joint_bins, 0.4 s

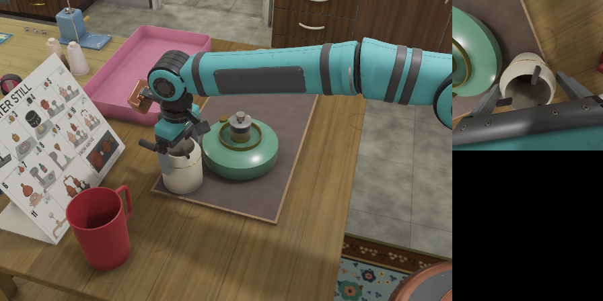R joints -33 22 82 0 76 13, 743 446 103, 0 0 -100, -35 94 0, 110. Base. Camera 58 835 857, 58 -44 -69, -61 -79 -1

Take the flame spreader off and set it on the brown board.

135 118 119 128 147 121 254 128 128 128
